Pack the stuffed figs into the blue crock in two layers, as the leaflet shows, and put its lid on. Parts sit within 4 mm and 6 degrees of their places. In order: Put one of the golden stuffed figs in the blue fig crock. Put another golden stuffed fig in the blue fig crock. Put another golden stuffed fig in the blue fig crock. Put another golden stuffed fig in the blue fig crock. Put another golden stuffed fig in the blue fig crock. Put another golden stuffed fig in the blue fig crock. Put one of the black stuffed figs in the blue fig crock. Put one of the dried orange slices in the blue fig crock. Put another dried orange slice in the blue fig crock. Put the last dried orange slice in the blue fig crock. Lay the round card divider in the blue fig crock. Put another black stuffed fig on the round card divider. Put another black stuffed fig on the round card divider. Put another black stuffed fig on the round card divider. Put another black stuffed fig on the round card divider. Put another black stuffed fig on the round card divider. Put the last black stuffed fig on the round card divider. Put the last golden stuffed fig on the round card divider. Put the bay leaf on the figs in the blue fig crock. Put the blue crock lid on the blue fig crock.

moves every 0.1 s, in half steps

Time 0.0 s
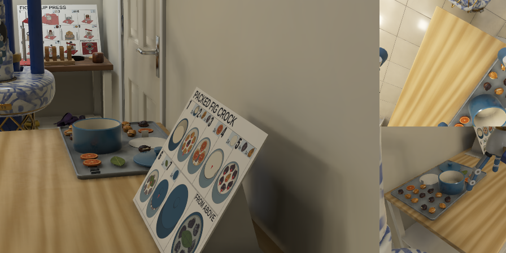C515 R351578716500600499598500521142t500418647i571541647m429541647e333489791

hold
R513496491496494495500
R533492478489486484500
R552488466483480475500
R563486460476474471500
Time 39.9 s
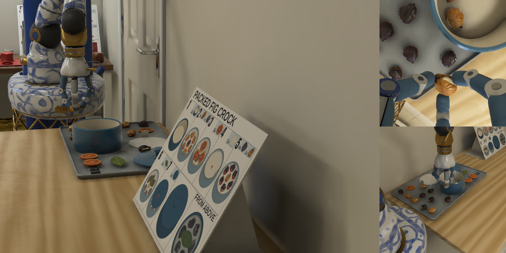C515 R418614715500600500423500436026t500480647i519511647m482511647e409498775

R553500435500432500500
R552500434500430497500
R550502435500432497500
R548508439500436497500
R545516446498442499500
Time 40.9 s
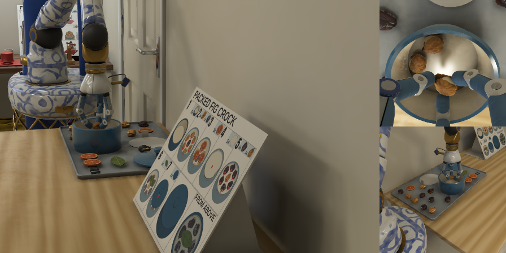C515 R436622693500600500492500400026t500480647i519511647m482511647e417513757

hold
R499518502t500503499i496496498m505498498
R499538502t500502499m504498498
R499548502i497497499m503498499
R498548499i497498499
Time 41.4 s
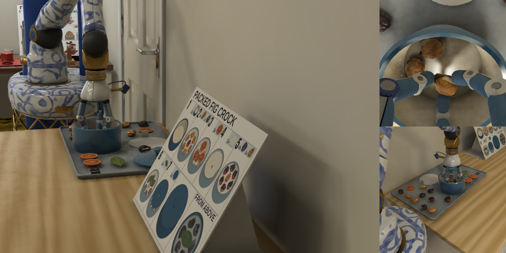C515 R436629693500600500492500400026t500479647i519510647m482511646e418516754

R498538499m502499499
R500526500t500502499
hold
R499502502i497499499
hold
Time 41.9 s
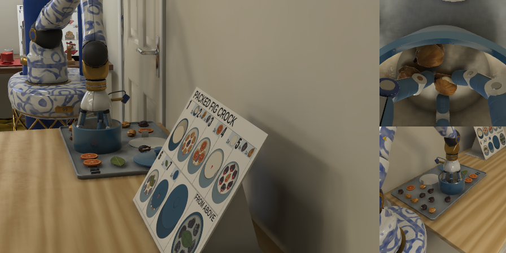C515 R435635693500600500492500400027t500479647i519511647m481511646e419519752

Rm502499499
Rt500501500i498499500m501499500
Ri499499500m501500500
R500500500t500499500i501500500m500501500
Rt500499500m499501500
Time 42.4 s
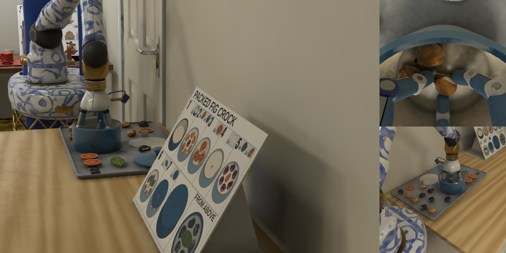C515 R435635693500600500492500400028t500479647i520511647m481511647e419518752

Rt500498500i502501500m498501500
hold
hold
Ri500500499
hold
hold
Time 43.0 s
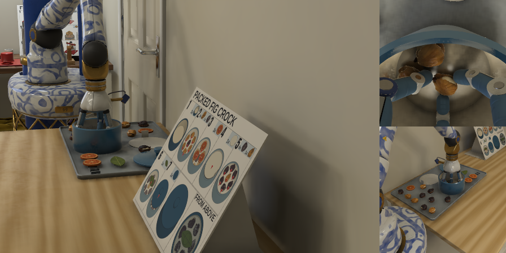C515 R435635693500600500492500400032t500477647i521512646m479512647e419519752

R500496500
R500482500
R500470500500504500500
R500472500500528500500
R500482500500554500500
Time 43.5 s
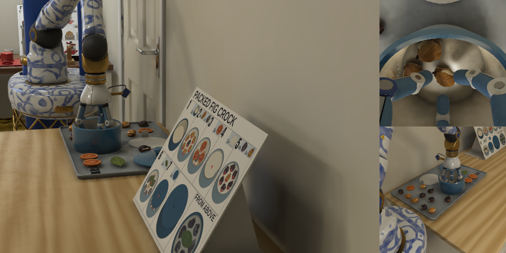C515 R435630693500600500478500402032t500477647i521512646m479512647e419516754

R500490500500570500500
R500494500500576500500
R500496500500576500500
R498496499500578500500e526510515
R498494499499578502500
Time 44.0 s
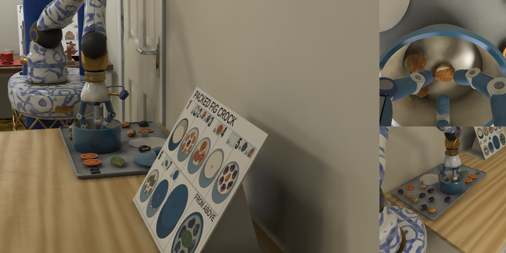C515 R435628693500600500420500440032t500477647i521512646m479512647e424518758

R500494500499576502500
R500496500500576500500
R500496500500576500500
R500496500500570500500
R500496500500558500500
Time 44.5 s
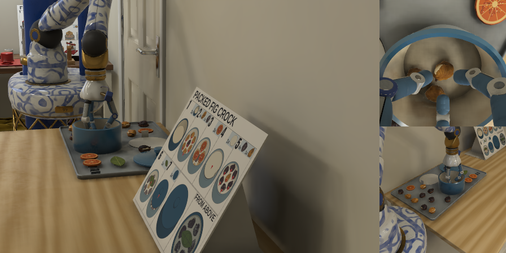C515 R436627693500600500400500497032t500477647i521512646m479512647e429520761

R499498502500536500500
hold
hold
hold
Rt500503500i499500501m501499500
Rt500514501i497500503m502498503
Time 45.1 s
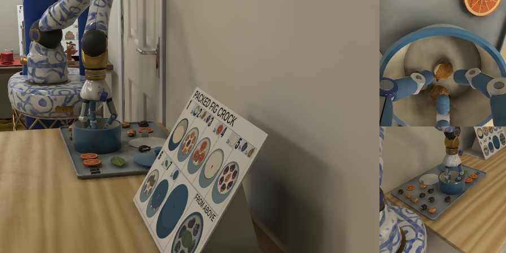C515 R435627693500600500401500513030t500478647i521512647m479512647e430520762

Rt500534496i494500507m504497507
Rt500546488i497502508m503497508
Rt500541483i493500504m505497504
Rt500522488i494499501
Rm504497500
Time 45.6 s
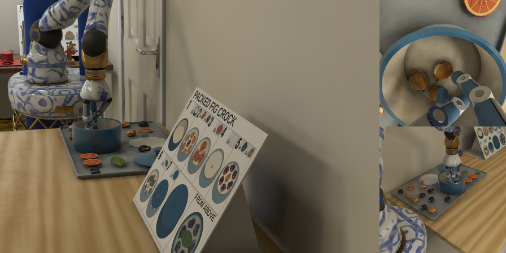C515 R435627693500600500401500512029t500530633i514513655m484509655e430520762

Rt500505496i496498500
Ri499499500m501499500
R493508500499498494500
R483524500496492485500
R486528499496490482500
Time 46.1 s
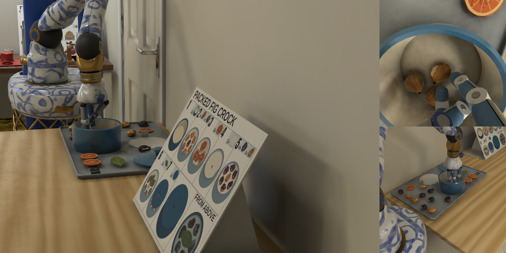C515 R433630693507600498401507509029t500534630i512512655m485508655e428519760

R501520498
R518508496498498496500
R524502495498496499500
R524500495
R524500495500498500500
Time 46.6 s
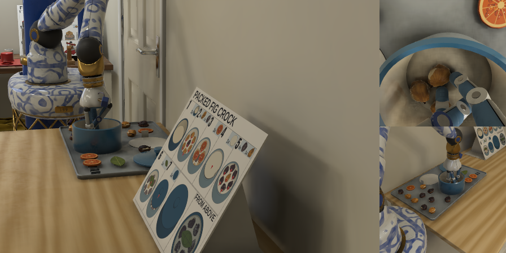C515 R438632692510599498401510505030t500534630i513512655m485508655e427520758

R524500495500498500500
R521500495
R517500498
R508500499
hold
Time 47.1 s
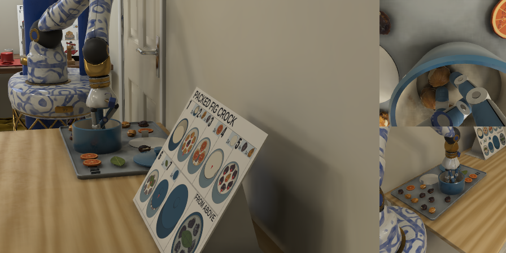C515 R442632691510599498401510505030t500534630i513512655m485508655e429522758

hold
hold
R506500499
R511500498
R511500498
R503496500
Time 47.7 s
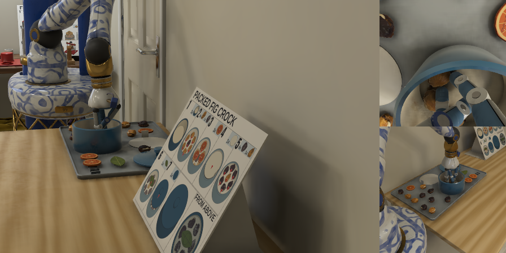C515 R444632691510599498401510505030t500534630i513512655m485508655e429523758

R490482500
R482466501
R472446507502500507500
R467434511503500512500
R470442510504500515500
